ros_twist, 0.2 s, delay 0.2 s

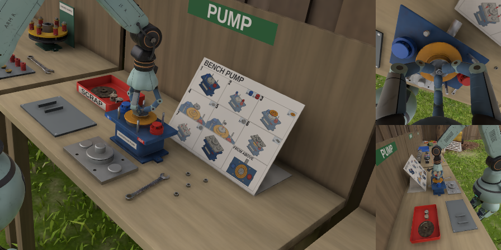R 449 -82 130, 1 0 -100, -2 -100 0, 16, tips 0 -17 133, 14 8 132, -13 7 132. Base. Camera -324 -1022 758, 64 60 -48, 73 -68 12

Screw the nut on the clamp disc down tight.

twist: {linear: {x: 0.000, y: 0.000, z: 0.000}, angular: {x: -0.03, y: 0.01, z: 2.10}}
gripper: {position: 0.017}
thumb: {thumb_x: 0.000, thumb_y: 0.000, thumb_z: 0.000}
index: {index_x: 0.000, index_y: 0.000, index_z: 0.000}
middle: {middle_x: 0.000, middle_y: 0.000, middle_z: 0.000}
cmd_vel: {linear: {x: 0.000, y: 0.000}, angular: {z: 0.00}}
